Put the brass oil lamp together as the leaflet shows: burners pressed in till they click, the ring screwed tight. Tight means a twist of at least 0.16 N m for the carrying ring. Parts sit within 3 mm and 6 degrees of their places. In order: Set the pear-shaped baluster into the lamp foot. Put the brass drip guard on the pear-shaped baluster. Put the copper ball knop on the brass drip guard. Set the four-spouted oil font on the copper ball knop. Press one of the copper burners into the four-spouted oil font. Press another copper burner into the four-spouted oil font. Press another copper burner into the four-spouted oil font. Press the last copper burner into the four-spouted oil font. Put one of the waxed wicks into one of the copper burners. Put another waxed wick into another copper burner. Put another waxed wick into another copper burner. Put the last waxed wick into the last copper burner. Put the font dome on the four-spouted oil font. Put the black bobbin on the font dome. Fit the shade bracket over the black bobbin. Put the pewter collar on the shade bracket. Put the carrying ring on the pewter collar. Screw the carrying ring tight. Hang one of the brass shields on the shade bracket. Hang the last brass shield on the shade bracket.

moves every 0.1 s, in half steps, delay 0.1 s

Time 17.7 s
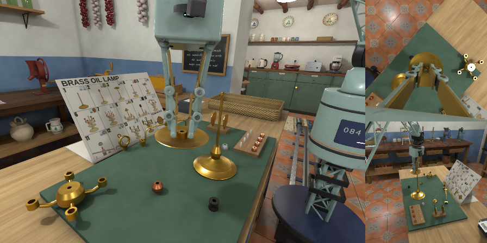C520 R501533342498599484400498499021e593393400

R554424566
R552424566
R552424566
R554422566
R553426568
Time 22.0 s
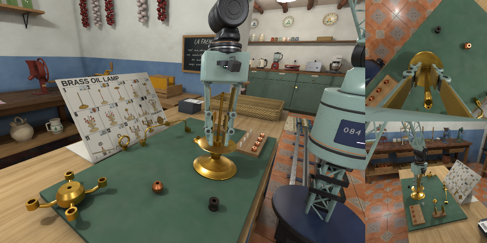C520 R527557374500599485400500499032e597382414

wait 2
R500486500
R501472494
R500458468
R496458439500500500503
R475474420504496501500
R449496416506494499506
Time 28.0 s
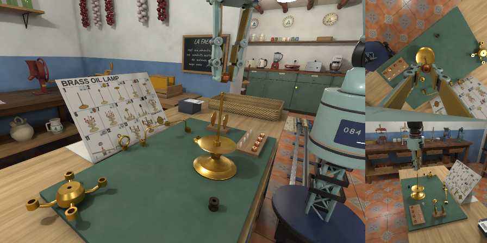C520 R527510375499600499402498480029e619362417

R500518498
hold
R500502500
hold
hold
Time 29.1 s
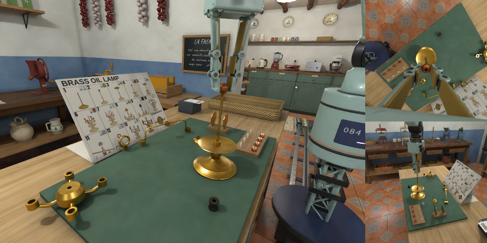C520 R527517375500600500402500480029e615365415

R500534500
R500552500
R500566500
R500574500
R500578500
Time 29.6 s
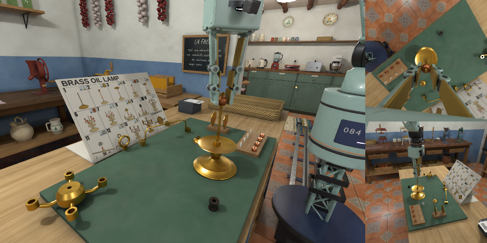C520 R527527375501600500402501480029e611370413

R500578502
R500574502
R500570500
R500556500
R500538500
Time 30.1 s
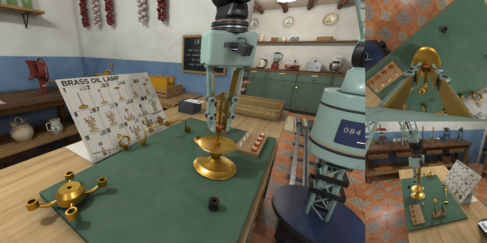C520 R527548375501600500402501480029e602379409

R500522500
R500514500
hold
R500502502
hold
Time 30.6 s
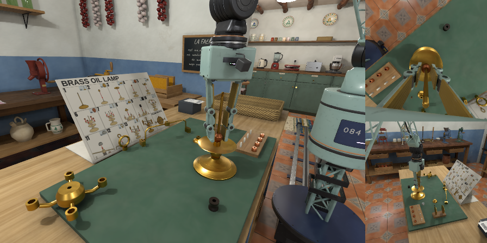C520 R527554375500600500402500480029e599382408

hold
R500500500500500500515
R500500500500500500511
hold
hold
hold
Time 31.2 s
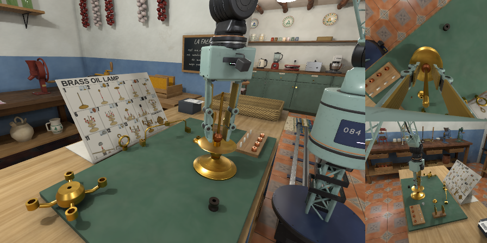C520 R527554375500600500402500480040e599382408

hold
R500488500
R500470498
R504444484
R507430467
R501438437498506500500
R489460420496516497504
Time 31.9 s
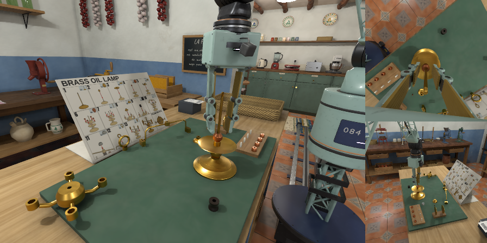C520 R528544372500600500402499480040e605377408

R456490421492534497500
R422508435488552498508
R401522454484560500500
R396524465481562503504
R395524473483564508500
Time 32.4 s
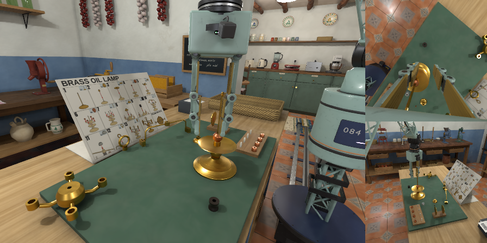C520 R514541354500600494401501514048e599386402

R393526473483564510504
R393526473484564512500
R392524477486562514504
R392524475486562516500
R392526475487562518504
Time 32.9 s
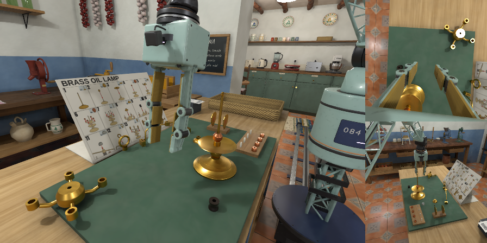C520 R489546347490599486421501561058e587400401

R398526476491560519500
R404524477493558519503
R406522479495556520500
R410522480495554520500
R412522480497552520504
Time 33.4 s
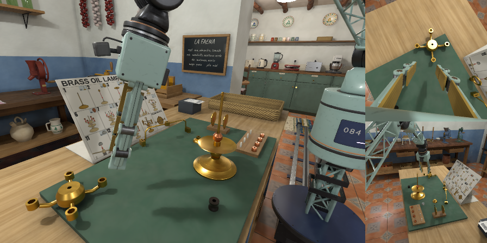C520 R461552340471595490469501595066e579417395

R412522480499552520500
R414522480501550520500
R427528486503542519500
R445538490504532515500
R467534493502518512500
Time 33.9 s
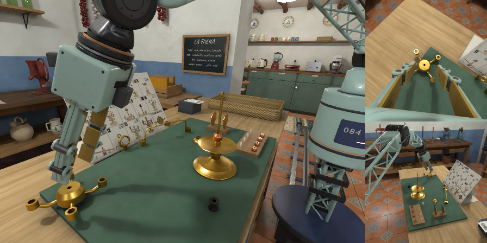C520 R440557335460592505512500599070e573443384

R484526498
R496512501
hold
hold
hold
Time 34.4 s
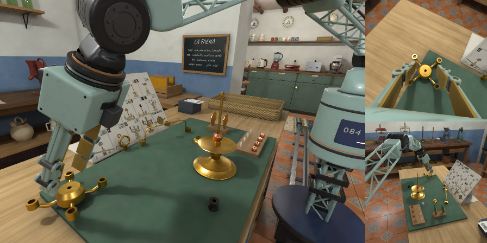C520 R436563334456589509520500598070e572452381

R498510500500502500500
R498520500
R498532500
R500536502
R500538500
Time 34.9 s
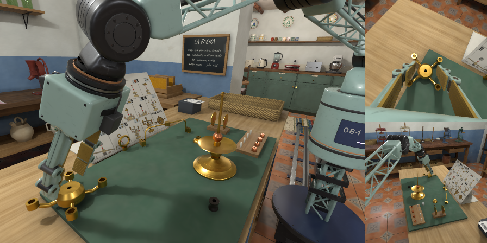C520 R436566334456589510521500598070e571455381

R500534500
R500528500
R500524500
R500514500
hold
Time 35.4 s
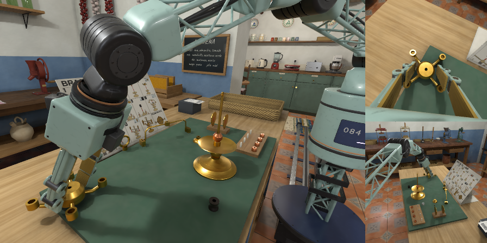C520 R436575334456589510521500598070e570460380

hold
R500500500500500500477
hold
R500500500
hold
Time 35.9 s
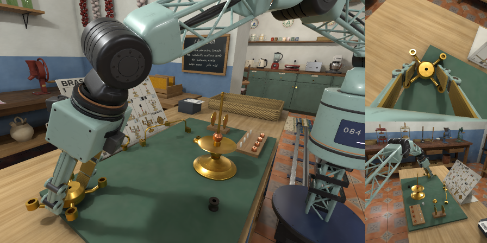C520 R436576334456589510521500598067e570461380

hold
hold
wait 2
R500486500
R502472502500498500500
R517450508500490500500
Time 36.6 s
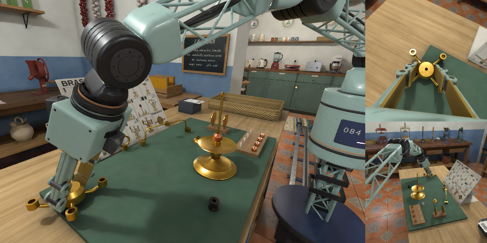C520 R435575334456589510521500598055e570460380

R532438515500480500500
R548432521498472498500
R559440526499466496500
R562448531501462494500
R568444532501460494500
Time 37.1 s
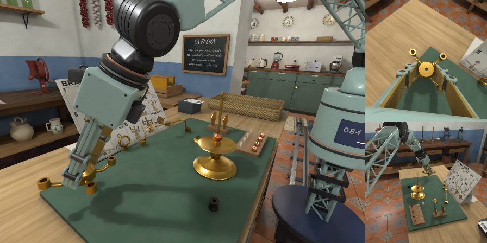C520 R444561338452588500501500600055e576430387

R568442532501458492500
R564446533501460492500
R557452528501464492500
R553454525501466494500
R553454525501466496500
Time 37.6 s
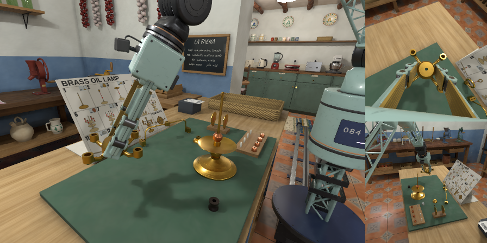C520 R462548346456588484465499594055e586403400

R553454523501466494500
R554456521501464494500
R555454524501462496500
R555452524499462496500
R561446527499460496500
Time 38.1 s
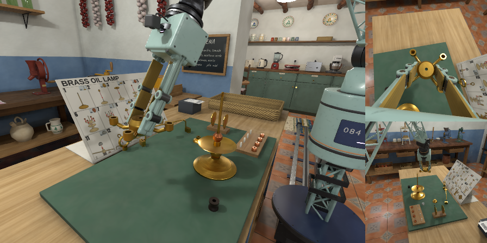C520 R476536353463589472438498578055e593387411

R569442530499456494500
R575436530499452496500
R574436532499450496500
R577436531501448496500
R578436533501448496500
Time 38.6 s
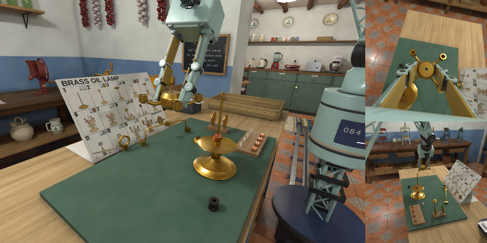C520 R495521361476589460412498548055e603373423

R578434533501448494500
R576434533499448494500
R578438533499448494500
R582444535499446496500
R569480530501454496500
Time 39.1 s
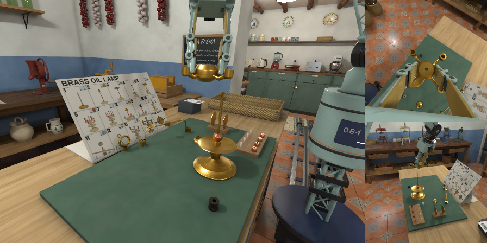C520 R516505371497589455400498504055e613362433

R544528518501468496500
R520554505499482494500
R506548501
R500526500
R498514500
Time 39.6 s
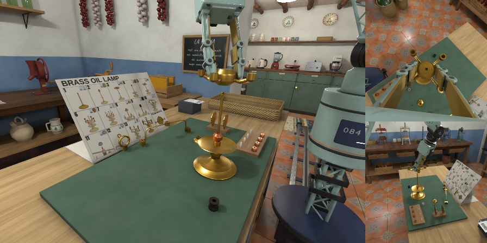C520 R527510376510589455402501479055e611364435

R500506500
hold
hold
hold
hold
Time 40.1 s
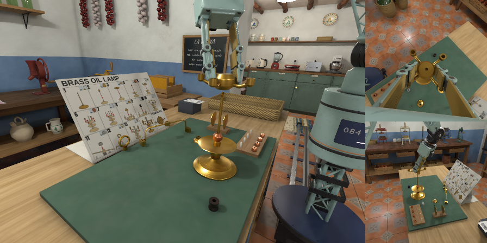C520 R527512376510589455402500480055e610365434

R500504500
R500510500
R500512500
R502510500
R500512500
R500520500
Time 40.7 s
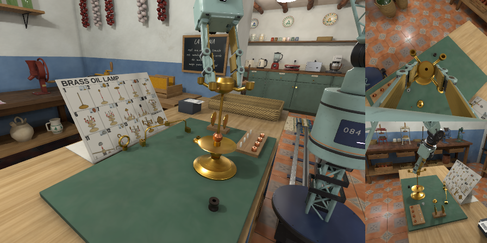C520 R527515376510589455402501479055e608366434

R500538500
R500556500
R500570500
R500574502
R500574502502502502500
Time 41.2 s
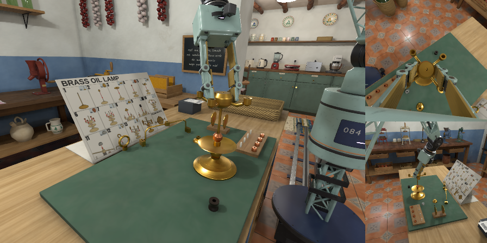C520 R527527375510589455402501479055e602371433

R500570502
R500556502
R500538502
R500522500
R500512500
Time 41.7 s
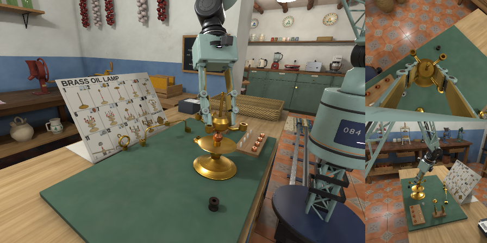C520 R527544376509589456402500480055e595379431

R500504500
R500500502
hold
hold
R500500500500500500515
R500500500500500500510
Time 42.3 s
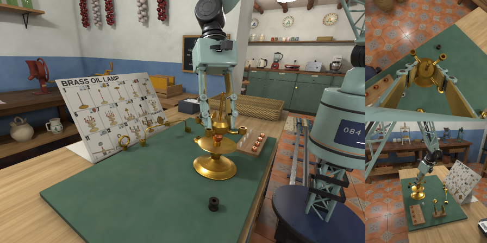C520 R527546376509589456402500480055e594380430

hold
hold
hold
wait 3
R500486500
R499470504
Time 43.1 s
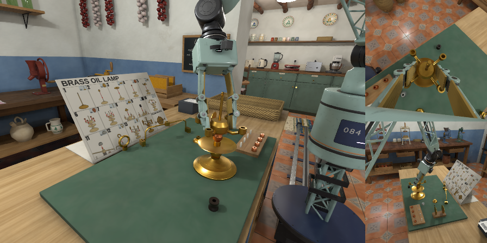C520 R527546376509589456402500480066e594380430

R498444516
R498428532500500500497
R506436557506500501500
R522456576512498500488
R555484568520498501500
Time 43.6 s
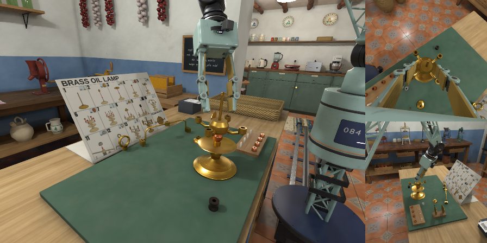C520 R527532382508590457402499480065e601372435

R590500549530500504491
R611510529535500507500
R612514521540498505491
R607530517538498503500
R601544512536498503496
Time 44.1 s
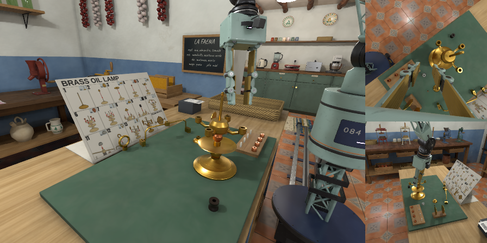C520 R549531395503598478402498480038e619358433

R581570511530498502500
R559590508522500501500
R532608504514500498500
R514606500
R502592498
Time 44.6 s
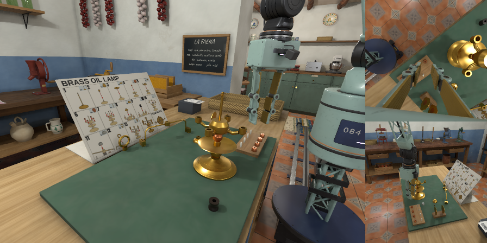C520 R567550398499600499402499480034e618362420

R502572500
R502546500
R502526500
hold
R500502500
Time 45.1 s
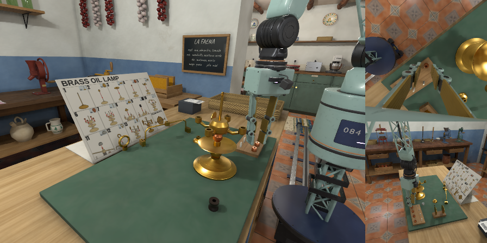C520 R567568398501600500402501480034e606373414

hold
hold
R500506500
R500514500
R500526500
